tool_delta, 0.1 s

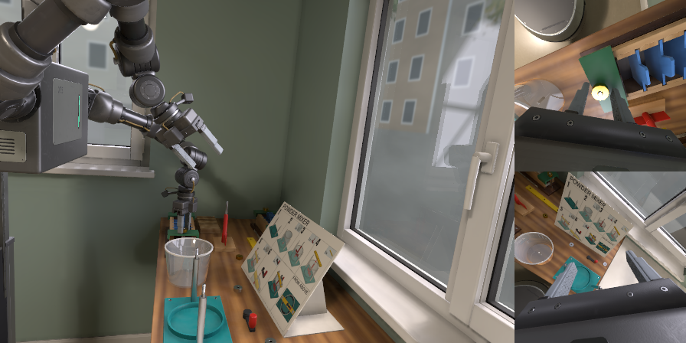R -127 118 868, 65 70 28, 74 -50 -46, 90. L -248 469 1287, 0 100 0, 34 0 94, 39. Base. Camera 580, 2 16 99, 100 -10 0

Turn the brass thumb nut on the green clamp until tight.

R500500500 L500500500500500501485 B500500500
